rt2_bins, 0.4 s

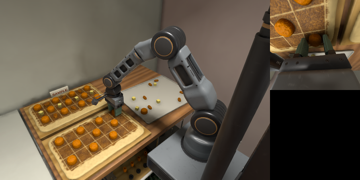R 483 137 48, 0 0 -100, 100 0 0, 46. Base. Camera -134 545 670, 62 -55 -56, -66 -75 1

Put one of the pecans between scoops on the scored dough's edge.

0 131 90 150 128 128 122 131 128 128 128
